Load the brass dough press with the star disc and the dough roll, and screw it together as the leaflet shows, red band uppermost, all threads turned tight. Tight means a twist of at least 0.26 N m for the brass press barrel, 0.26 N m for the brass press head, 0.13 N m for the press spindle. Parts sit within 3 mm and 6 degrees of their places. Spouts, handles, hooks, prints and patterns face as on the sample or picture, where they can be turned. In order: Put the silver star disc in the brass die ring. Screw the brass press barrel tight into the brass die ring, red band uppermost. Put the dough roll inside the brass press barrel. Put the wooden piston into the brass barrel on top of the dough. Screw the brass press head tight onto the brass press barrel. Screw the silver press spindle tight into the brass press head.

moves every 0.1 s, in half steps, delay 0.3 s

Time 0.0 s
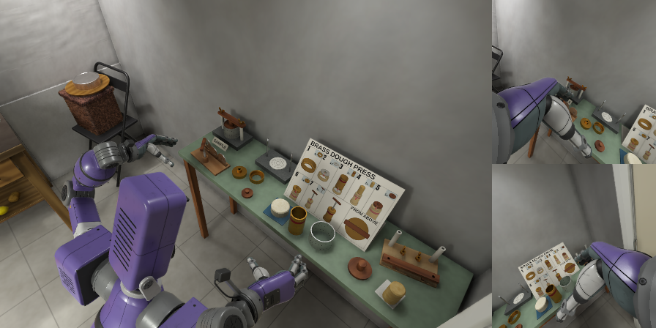C545 R516656326504556583600495498096t515488623i521606624m504606625r487607622e507676228 L431669437580559508507504400096t515512623i521394624m504394625r487393622e343697413

hold
R500496500 L500496500
R500488498e496488496 L500488498e506494504
R498478498e494478494 L500478498e508486503
R498468498e494466494 L500466498e508476503
R498458500e492456495 L498458500e512470505
R500448500e485448493 L498448500e518466507
R500454500e489454493 L500454500e514468505
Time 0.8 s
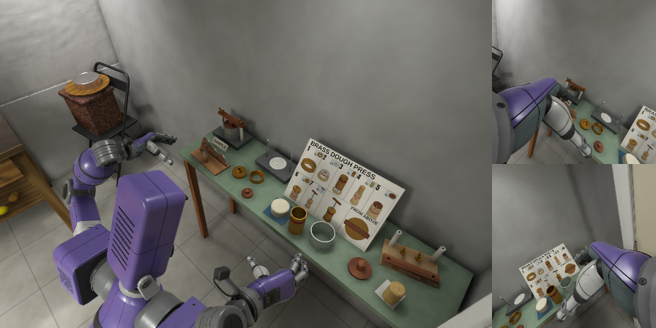C545 R515652325504556583600495498096t515488623i521606624m504606625r487607622e506672227 L431665436580559508507504400096t515512623i521394624m504394625r487393622e345695413

R500462500502500500500e494460494 L500460500502500500500e508468501
R500460500e496460494 L500460500e504466498
R500458498e494456494 L500458500e504462500
R500454498e494452494 L500456500e506460500
R500454500e494450494 L500454500e504458500
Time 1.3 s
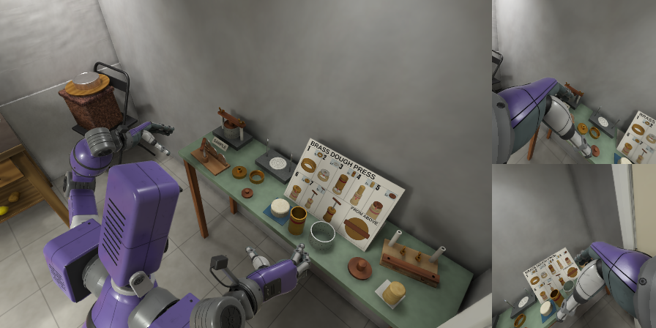C545 R515641325504555583600495498096t515488623i521606624m504606625r487607622e503660226 L431653436580559509507505400096t515512623i521394624m504394625r487393622e348686414

R500454500e494450496 L500452498e504456500
R500456500500500498500e496454496 L500456500e504460498
R500458498e496454494 L500456500e502460496
R500456500e496452494 L500454500e502458496
R498454500e494450494 L500452498e502456496
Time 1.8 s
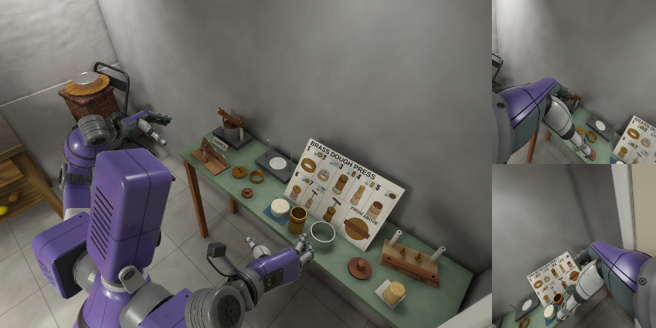C545 R515629325504555583600495498096t515488623i521606624m504606625r487607622e501647225 L431641436580559509507505400096t515512623i521394624m504394625r487393622e350675414

R498456498e494452494 L500458498e500460494
R500460498e495456492 L500462500e500462494
R500458500e495452492 L500456500500500498500e500460494
R500458500502500500500e493450492 L500456500e499460492
R500454500e493446490 L498454498e499456490
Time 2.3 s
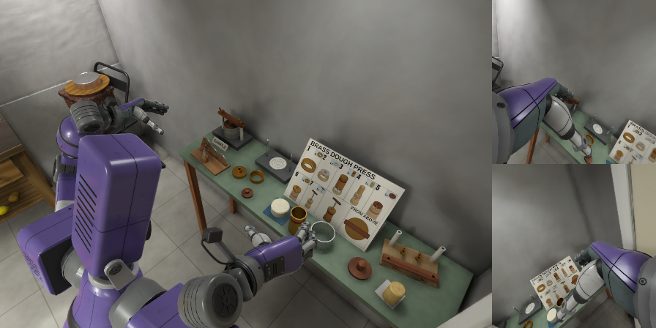C545 R515618325504555583600495498096t515488623i521606624m504606625r487607622e500635223 L431630436580559509507505400096t515512623i521394624m504394625r487393622e350664413

R500454500e493444490 L498456498e497456490
R500456500e491442491 L500458500e499456490
R500464500e493444490 L502464502e499462488
R502470502498500500500e495444488 L502472504e495464482
R504482504e497454492 L502484504500500502500e495474484
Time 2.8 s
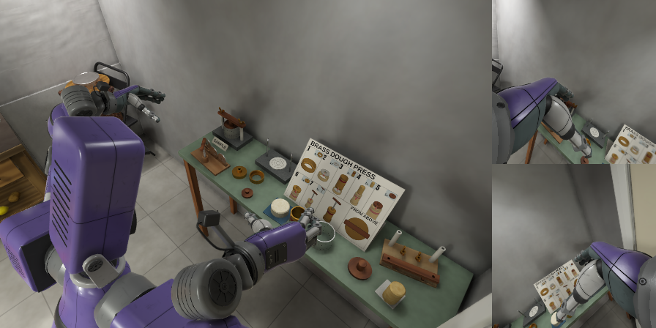C545 R515606325504555584600494498096t515488623i521606624m504606625r487607622e498621221 L431618436581558509507505400096t515512623i521394624m504394625r487393622e350653411

R504494506498500502500e500474498 L502498506498500502500e502490494
R502502506 L504504504
hold
hold
hold
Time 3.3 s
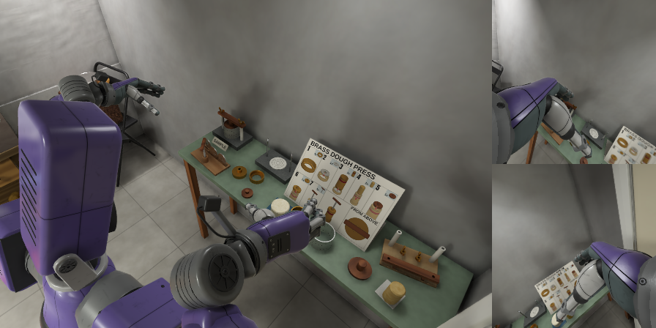C545 R516603326504556583600496498096t515488623i521606624m504606625r487607622e498611220 L432616437580560508507504400096t515512623i521394624m504394625r487393622e349649408

hold
hold
Li501500500r500511501
Li502500500m501500500r500542494
Li502500500m502500500r502564467
Lr503551448
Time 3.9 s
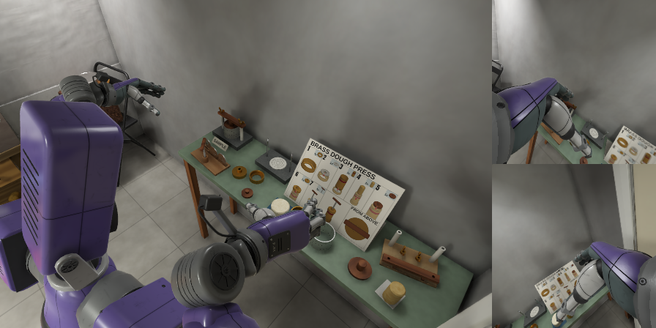C545 R516602326504556583600495498096t515488623i521606624m504606625r487607622e498612220 L432615437580559508507504400096t515512623i521394624m504394625r487396622e350649408

Lr502524455
Lr501503476
Lr500500492
Lr500499496
Lr500500498
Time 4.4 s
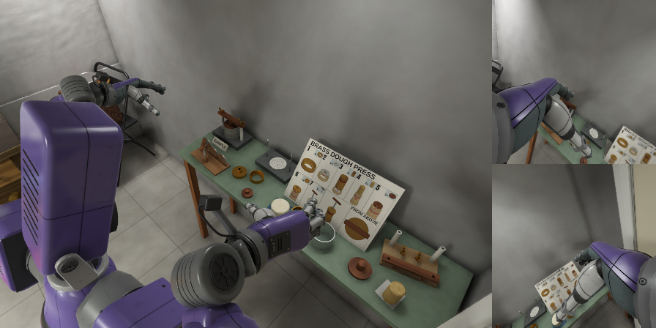C545 R516602326504556583600495498096t515488623i521606624m504606625r487607622e498612220 L432615437580559508507504400096t515512623i523394624m506394625r490460570e350649408

Ri501500500r500489501
Ri502500500m501500500r500458494
Ri502500500m502500500r502437467
Rm502500500r503449447
Rr502477457
Rr501496479
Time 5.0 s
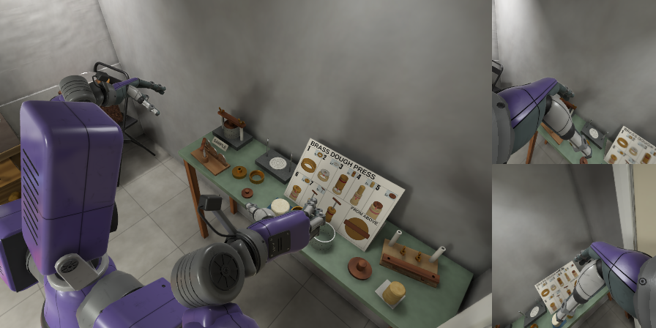C545 R516602326504556583600495498096t515488623i522605624m504606625r487578620e498612220 L432615437580559508507504400096t515512623i523394624m506394625r490460566e350649408

Rr500499493
Rr500500495
B503501499
B510504497
B521508494
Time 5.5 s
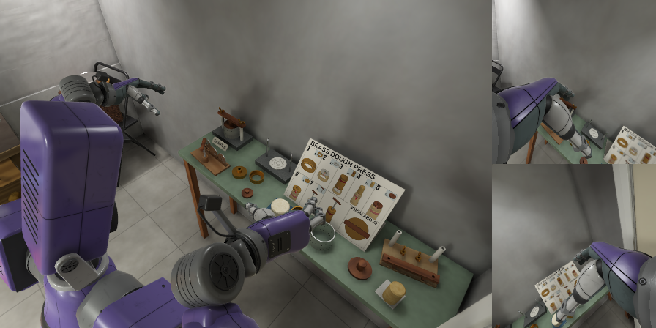C545 R516602326504556583600495498096t515488623i523606624m506606625r490539569e498612220 L432615437580559508507504400096t515512623i523394624m506394625r490460566e350649408

B532513490
B543517487
B551519485
L500502504 B557521484
B561523482
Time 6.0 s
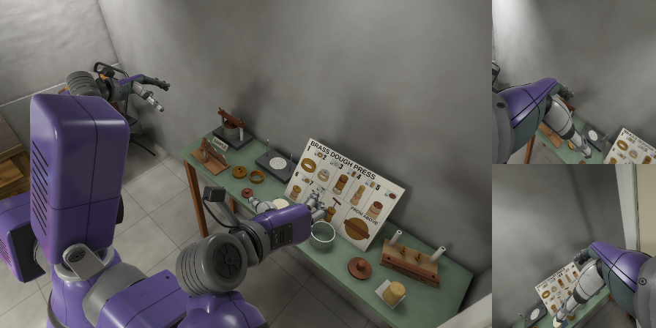C545 R518602333506555583600495496096t515488623i523606624m506606625r490540566e499612230 L437615445580559507505505400096t515512623i523394624m506394625r490460566e356649423

B564524481
B566525480
B564524481
B562523481
B557522483
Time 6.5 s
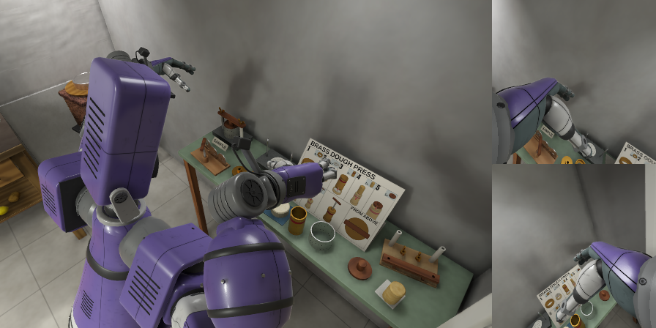C545 R529602358511556582599495490096t515488623i523606624m506606625r490540566e503612257 L455615476581559502499504400096t515512623i523394624m506394625r490460566e373649458

B549519485
L498498496 B542516487
B532512490
B521508494
B511504497
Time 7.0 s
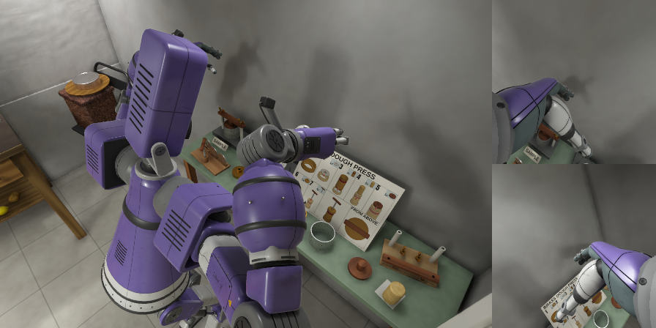C545 R541602382516556581599495484096t515488623i523606624m506606625r490540566e509612281 L474615504580559496492504400096t515512623i523394624m506394625r490460566e390649489

hold
hold
hold
hold
hold
